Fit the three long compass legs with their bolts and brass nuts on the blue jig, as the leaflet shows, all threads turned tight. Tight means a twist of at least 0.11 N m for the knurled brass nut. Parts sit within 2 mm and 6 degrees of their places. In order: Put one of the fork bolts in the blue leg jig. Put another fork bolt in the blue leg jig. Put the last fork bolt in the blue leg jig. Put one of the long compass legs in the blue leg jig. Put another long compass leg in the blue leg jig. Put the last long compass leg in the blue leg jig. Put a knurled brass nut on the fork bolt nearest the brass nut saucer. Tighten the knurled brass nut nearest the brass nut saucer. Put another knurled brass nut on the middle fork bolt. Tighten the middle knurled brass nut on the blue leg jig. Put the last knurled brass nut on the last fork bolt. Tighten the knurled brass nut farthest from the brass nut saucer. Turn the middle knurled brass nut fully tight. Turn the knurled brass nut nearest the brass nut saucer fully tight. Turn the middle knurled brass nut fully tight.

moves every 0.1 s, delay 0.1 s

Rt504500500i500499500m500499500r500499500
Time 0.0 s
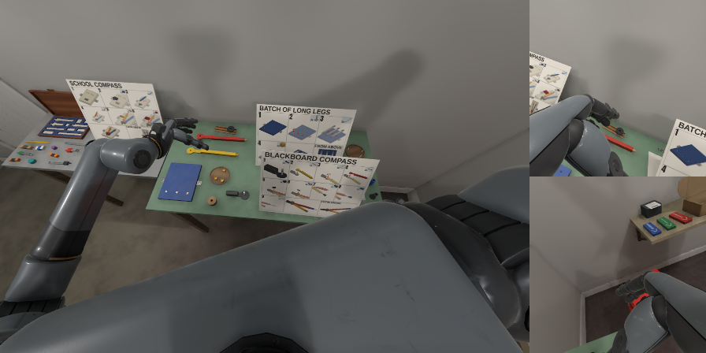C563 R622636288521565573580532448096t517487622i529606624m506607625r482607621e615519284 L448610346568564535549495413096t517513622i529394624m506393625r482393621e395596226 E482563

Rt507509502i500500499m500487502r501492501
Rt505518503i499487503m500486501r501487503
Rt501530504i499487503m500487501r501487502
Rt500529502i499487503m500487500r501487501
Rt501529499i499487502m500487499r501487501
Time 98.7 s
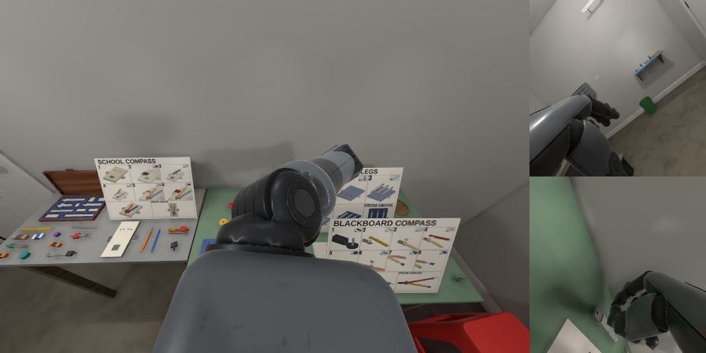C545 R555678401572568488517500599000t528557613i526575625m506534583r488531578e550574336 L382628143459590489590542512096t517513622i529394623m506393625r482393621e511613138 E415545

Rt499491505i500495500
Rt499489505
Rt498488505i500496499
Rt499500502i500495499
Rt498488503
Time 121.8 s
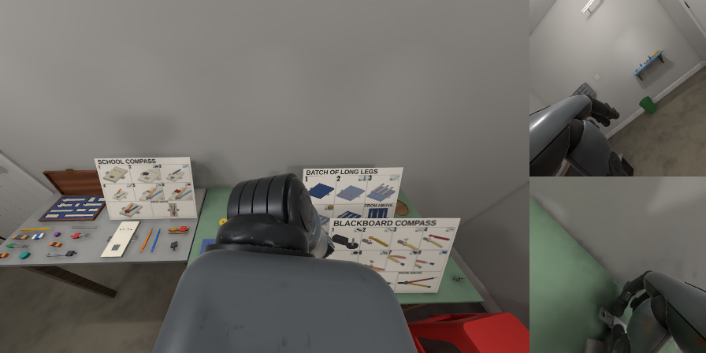C545 R552687400544588484535500594002t517532607i525557608m506544566r487541558e534615301 L382628143459590489590542512096t517513622i529394623m506393625r482393621e511613138 E415545

R477500499t501508497i499492497m500501498r500501499
R474500499r500501499
R474500499r500501499
R473500499t502509496i499492495
R474500499t502511495i499491494
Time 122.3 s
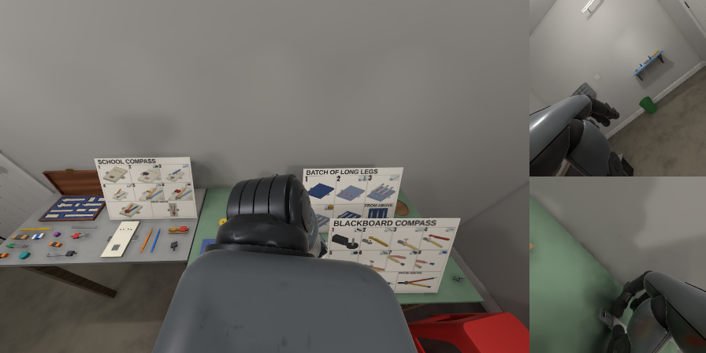C545 R540687400544588484535500594002t516532608i525556609m506545564r486543557e529617301 L382628143459590489590542512096t517513622i529394623m506393625r482393621e511613138 E415545

R474500500
R476500499
R480500499t503511495i499490494
R486500499
R492500500t503512495
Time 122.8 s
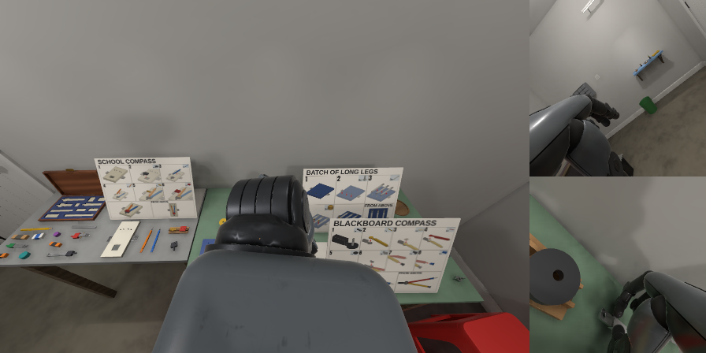C545 R526687399544588484535500594002t516532608i525556609m506545564r486543556e523619302 L382628143459590489590542512096t517513622i529394623m506393625r482393621e511613138 E415545

hold
Rt503512494i499490493
Ri499489493
Rt502510496i499492495
Rt501503499i500497499
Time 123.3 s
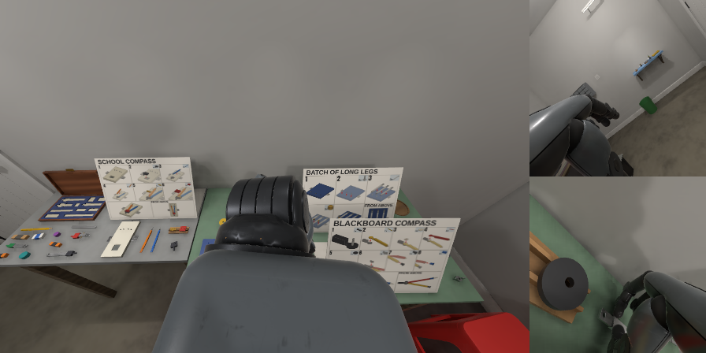C545 R524687399544588484535500594002t517532608i525556609m506545564r486543556e523619302 L382628143459590489590542512096t517513622i529394623m506393625r482393621e511613138 E415545

Rt500499500i500501500
Rt500498500i500502500
Rt500497500i500503500
Rt500497500i500503500
Rt500495500i500507500m500499502r500499502
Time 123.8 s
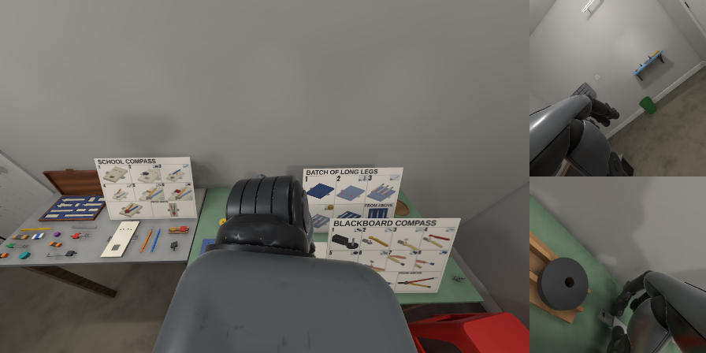C545 R525687399544588484535500594006t516529608i525559609m506545564r486543556e523619302 L382628143459590489590542512096t517513622i529394623m506393625r482393621e511613138 E415545

Rt501495500i501509500m500500506r500499505
Rt501497500m500500506r500499505
Rm500500506r500499505
R500499500i500501500m500500505r500499505
R500495500m500499504r500499505e505498500
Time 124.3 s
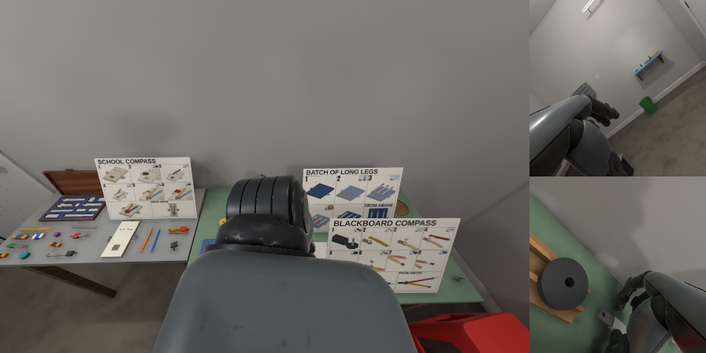C545 R524687399544588484535500594014t517525608i526567609m506544572r487541563e523619302 L382628143459590489590542512096t517513622i529394623m506393625r482393621e511613138 E415545

R501490499500500501500
R504488499501500502500m500500502
R508490498502500504500m500500501
R515493497505500507500
R521497496507501511500
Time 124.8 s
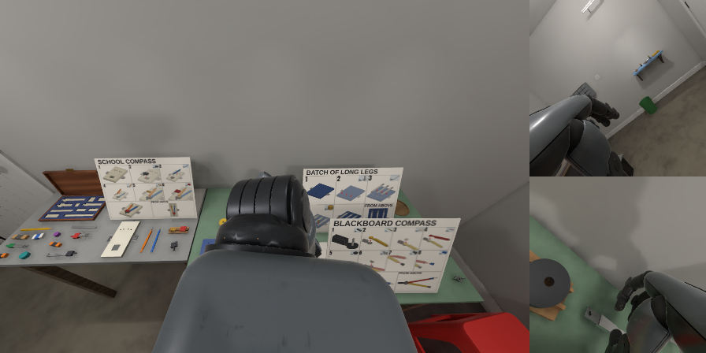C545 R527682398540591486535499594014t517525608i526567609m506544575r487540567e526618300 L382628143459590489590542512096t517513622i529394623m506393625r482393621e511613138 E415545

R524499496508501512500
R522499496507501511500
R517499497506501508500
R511500499504501506500
R505501499502500503500
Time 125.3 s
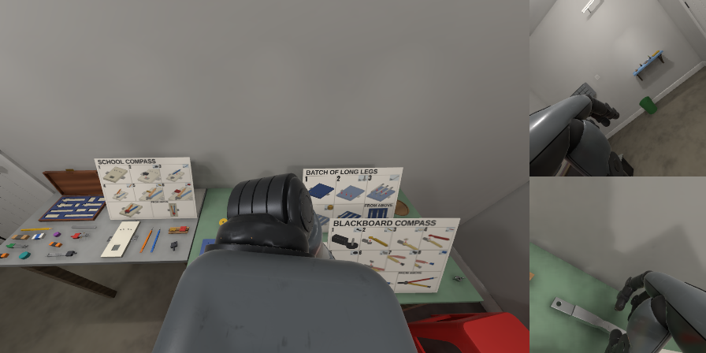C545 R537682397521598497538494592014t517525608i526567609m506544575r487540567e534617290 L382628143459590489590542512096t517513622i529394623m506393625r482393621e511613138 E415545

hold
hold
hold
R500506500
R500512500
R500513500
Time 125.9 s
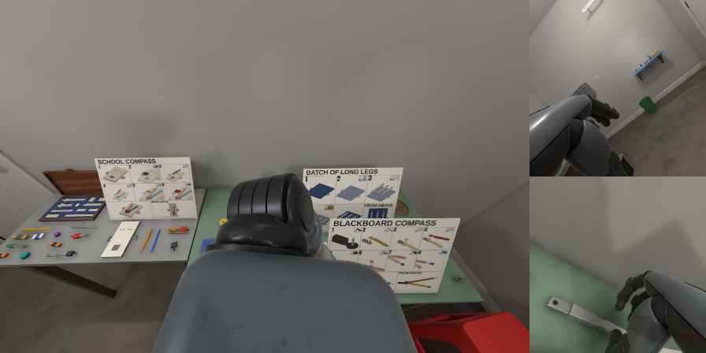C545 R538684397521598498538494592014t517525608i526567609m506544575r487540567e534617289 L382628143459590489590542512096t517513622i529394623m506393625r482393621e511613138 E415545

R500511500
R500509500
R500506500
hold
hold
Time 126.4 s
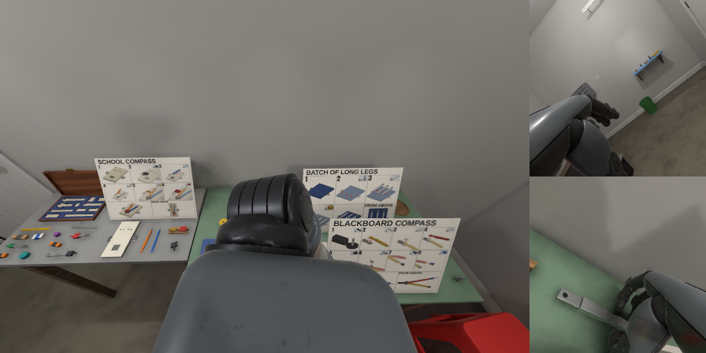C545 R538688397521598498538494592014t517525608i526567609m506544575r487540567e533617290 L382628143459590489590542512096t517513622i529394623m506393625r482393621e511613138 E415545

Rt500503500i500497500
Rt500505500i500495500
Ri500495500
Ri500495500
Ri500495500
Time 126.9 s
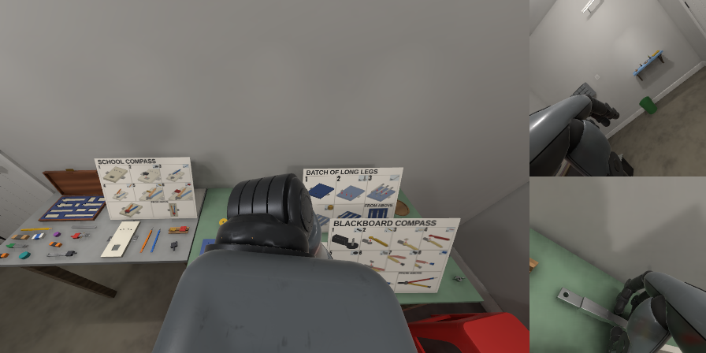C545 R538688397521598498538494592007t517529608i525562609m506544575r487540567e533617290 L382628143459590489590542512096t517513622i529394623m506393625r482393621e511613138 E415545

Rt500501500i500495500
Rt500502500i500495500
Rt500503500i500497500
Rt500504500i500501500
Rt500501499i500498499
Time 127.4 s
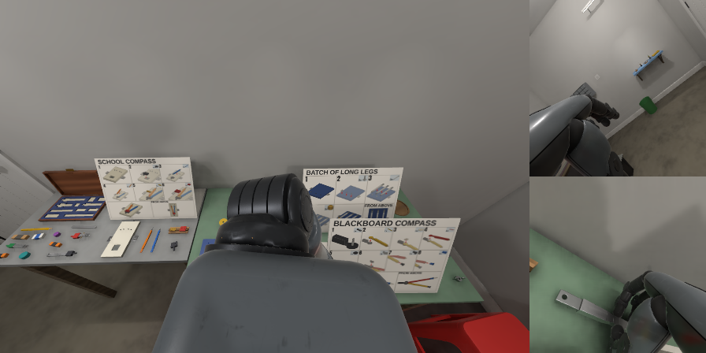C545 R538688397521598498538494592002t517532608i525557609m506544575r487540567e533617290 L382628143459590489590542512096t517513622i529394623m506393625r482393621e511613138 E415545

Rt501504498i500494497m500500498r500500498
Rt501506497i499490495m500500497r500500497
Rt501508496i499491495m500500497
R500499500t501509496i499490494m500500497r500500497
R500497500m500500497r500500497
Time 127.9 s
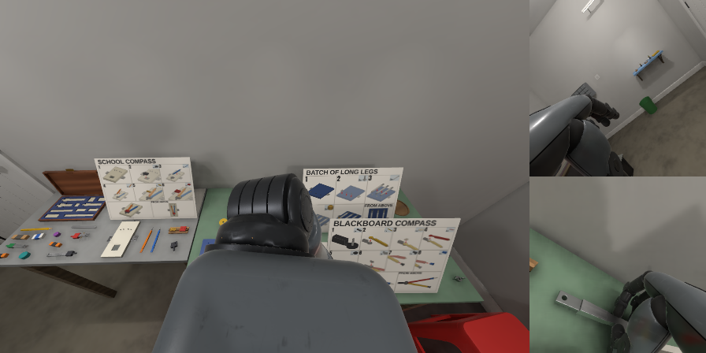C545 R538688397521598498538494592001t517533607i525556609m506544572r487540564e533617290 L382628143459590489590542512096t517513622i529394623m506393625r482393621e511613138 E415545

R500494500m500500497r500500497
R500491500m500500497r500500497
R500489500
R500489500m500500497r500501497
R500491500
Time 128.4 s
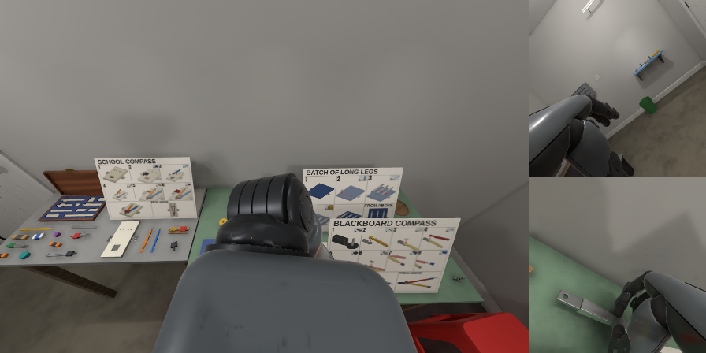C545 R538685397521598498538494592000t516533607i525555609m506544567r487541559e534617289 L382628143459590489590542512096t517513622i529394623m506393625r482393621e511613138 E415545

R500493500t502509496m500500497r500501498
R500495500
hold
Rm500501499r500501499
hold
R499498500
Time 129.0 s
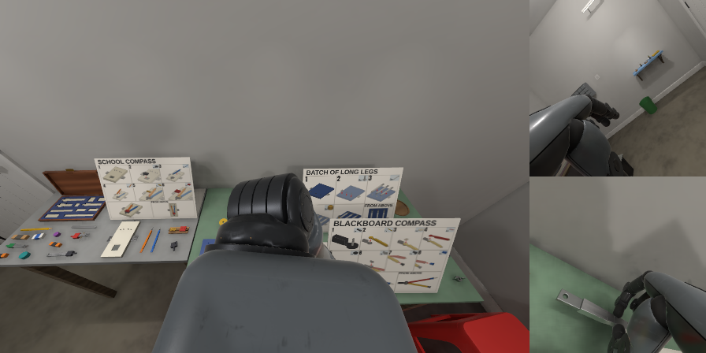C545 R538682397521598498538494592000t516533607i525555609m506544564r486542556e534617289 L382628143459590489590542512096t517513622i529394623m506393625r482393621e511613138 E415545

R496490499500499501500
R491480498499496501500
R478475495498491501500
R464475493498485502500
R454479491497479503500e512494493
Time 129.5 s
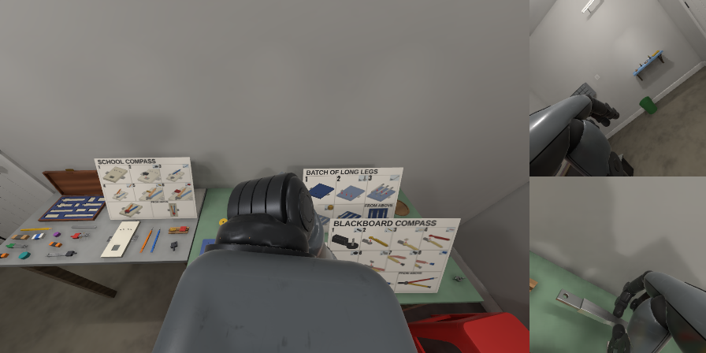C545 R533675396520598498531495595001t516533607i525555609m506545563r486543556e536616287 L382628143459590489590542512096t517513622i529394623m506393625r482393621e511613138 E415545

R450483490497474504500e520489498
R449487489497472505500e521488502
R450489489497471505500e519488505
R452491488498470505500
R454492488499469505500
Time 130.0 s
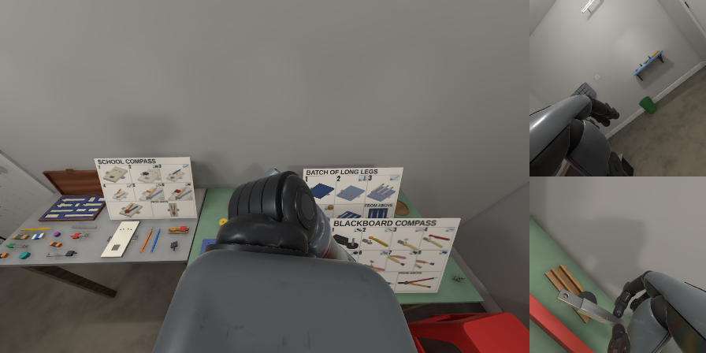C545 R507666391513599502486500599001t516533607i525555609m506545563r486543556e544611286 L382628143459590489590542512096t517513622i529394623m506393625r482393621e511613138 E415545

R458493488499469504500
R461493488499470503500
R464494487500470503500
R466495486500470503500
R469495485500469502500
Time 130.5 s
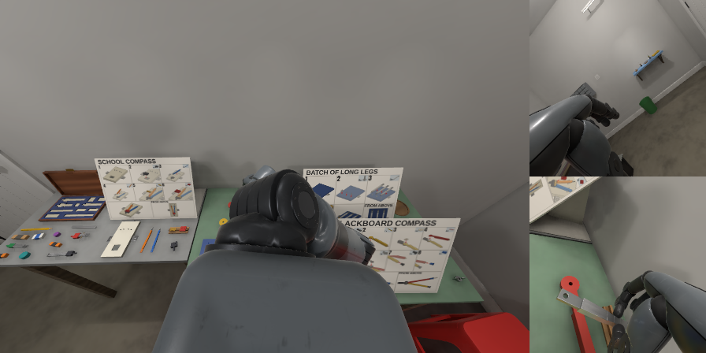C545 R482662383505600507431499572001t516533607i525555609m506545563r486543556e555601297 L382628143459590489590542512096t517513622i529394623m506393625r482393621e511613138 E415545

R472496485500469502500
R475496484500470501500
R477497483500470501500
R479497482500469500500
R481497483500470499500
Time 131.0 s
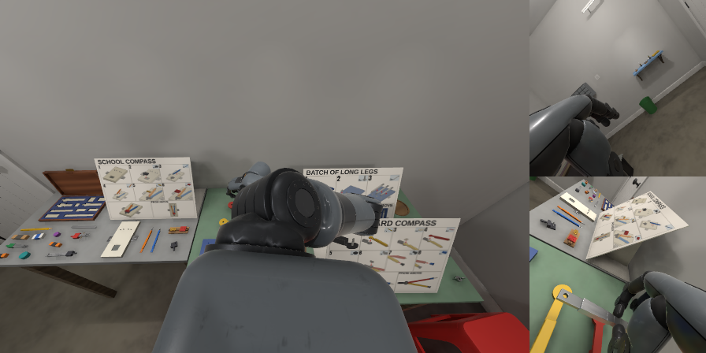C545 R468660374499600508403497524001t516533607i525555609m506545563r486543556e559586316 L382628143459590489590542512096t517513622i529394623m506393625r482393621e511613138 E415545

R484498482499470499500
R486499481499470499500t503509496e489485527
R488499481500470499500e487492522
R489498481500469499500e485496519
R491499481500469498500e484497518
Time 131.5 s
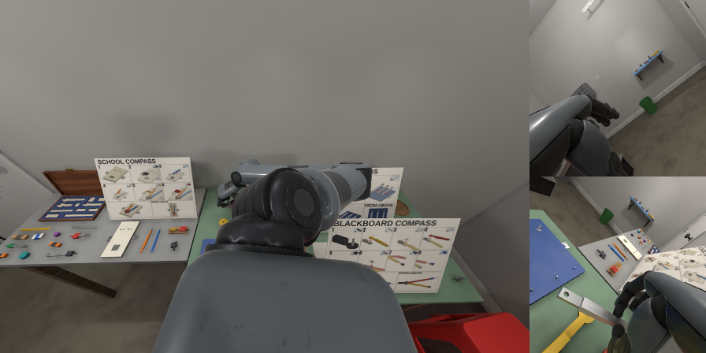C545 R461660365497600508403499474001t517533607i525555609m506545563r486543556e555579327 L382628143459590489590542512096t517513622i529394623m506393625r482393621e511613138 E415545

R492500481499470498500e483498518
R494500481499470498500
R495500480499470498500
R497501480499471498500
R498501480499470498500
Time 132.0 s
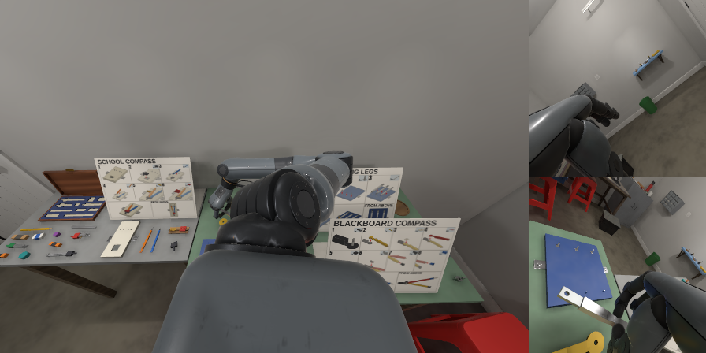C545 R457660354496600506433502426001t517533607i525555609m506545563r486543556e546578336 L382628143459590489590542512096t517513622i529394623m506393625r482393621e511613138 E415545

R499502480498470498500
R499502479498471497500
R501503479498471498500
R502503480498470498500
R503504480497470498500
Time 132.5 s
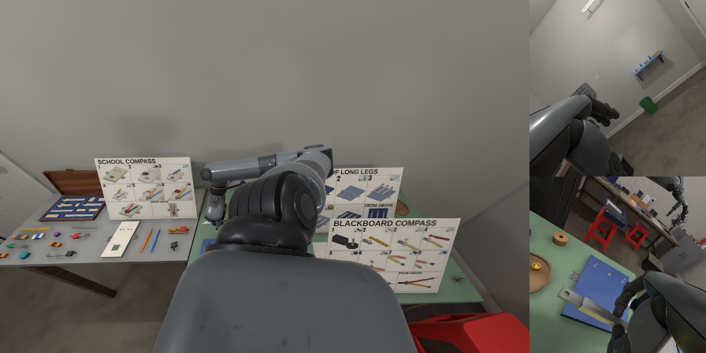C545 R457662341498600501488500401001t517533607i525555609m506545563r486543556e534579344 L382628143459590489590542512096t517513622i529394623m506393625r482393621e511613138 E415545

R504504479497471498500
R505504479497471499500
R506505479496471499500
R506506480496471499500e479502506
R506507480496470500500e478499507
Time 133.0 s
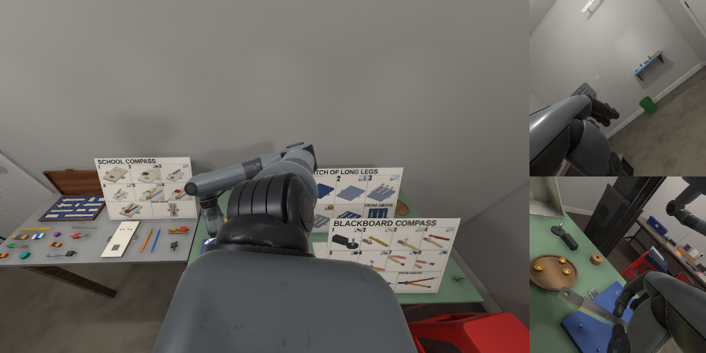C545 R459664331501600495537495407001t517533607i525555609m506545563r486543556e525580347 L382628143459590489590542512096t517513622i529394623m506393625r482393621e511613138 E415545

R507507480496470500500e481502504
R508508479495471500500e484507501
R509511479494472501500
R509513480494472501500
R509515481495474502500
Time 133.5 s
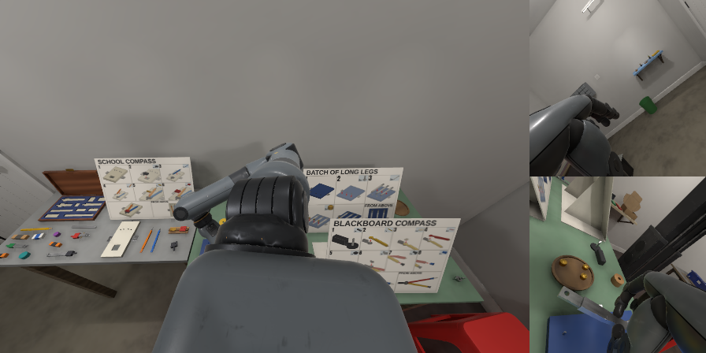C545 R464670318505599487583489446001t517533607i525555609m506545563r486543556e514584348 L382628143459590489590542512096t517513622i529394623m506393625r482393621e511613138 E415545

R508517484496477502500
R506517488497484501500
R503516494498491501500
R501510497499496501500
hold
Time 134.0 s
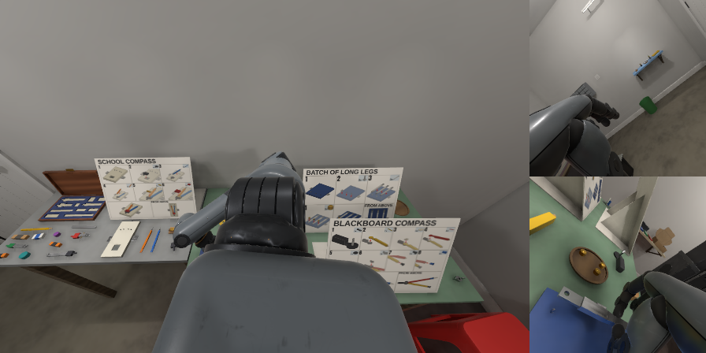C545 R467678312508598483596488475001t517533607i525555609m506545563r486543556e511589346 L382628143459590489590542512096t517513622i529394623m506393625r482393621e511613138 E415545

R500499500500500500500
hold
R500500500
R500503500499499500500
R501506499498498500500
R501506499
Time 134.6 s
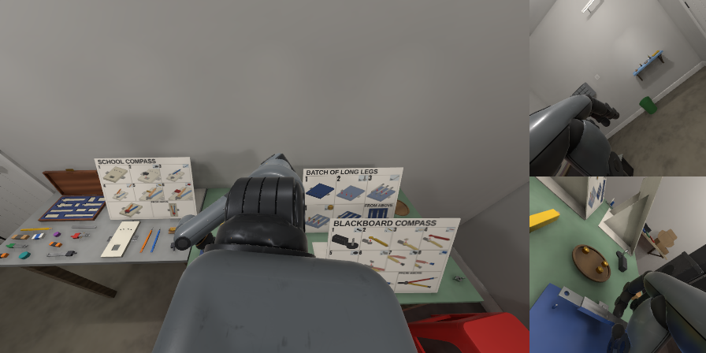C545 R468680312508598482597488477001t517533607i525555609m506545563r486543556e510590345 L382628143459590489590542512096t517513622i529394623m506393625r482393621e511613138 E415545

R501504499
R500502500
R500502500
R500504500
R500504500
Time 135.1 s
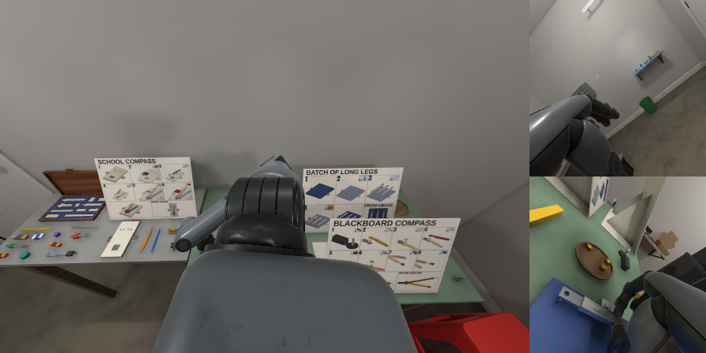C545 R468682311508598481597488478001t517533607i525555609m506545563r486543556e510591345 L382628143459590489590542512096t517513622i529394623m506393625r482393621e511613138 E415545

R500504501
R500503500
R500503500
R500503500
R500503500
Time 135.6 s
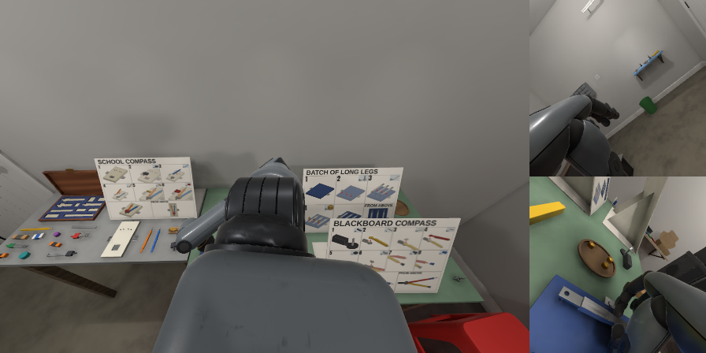C545 R468684312508598481597488478001t517533607i525555609m506545563r486543556e509592344 L382628143459590489590542512096t517513622i529394623m506393625r482393621e511613138 E415545

R500502500
R500501500
R500501500
hold
hold
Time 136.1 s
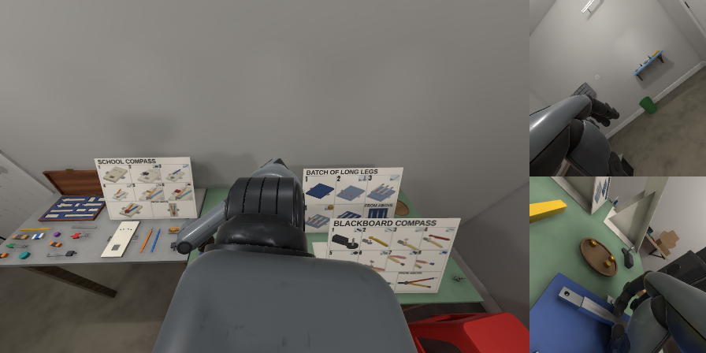C545 R468685312508598481597488478001t517533607i525555609m506545563r486543556e509593344 L382628143459590489590542512096t517513622i529394623m506393625r482393621e511613138 E415545

hold
Rt502504499i500495497
Rt499500500i500499500
Rt500499500i500501500
Rt500498500i500502500
Rt500498500i500503500
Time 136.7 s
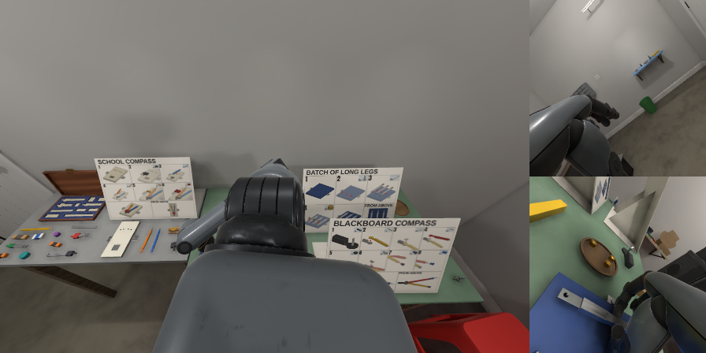C545 R468685312508598481597488478002t517532608i525556610m506545563r486543556e509593344 L382628143459590489590542512096t517513622i529394623m506393625r482393621e511613138 E415545

Rt500497500i500503500
Rt500494500i501508500m500499504r500499504
Rt501496500m500500506r500499505
Rm500500506r500500506
Rm500500506r500499505
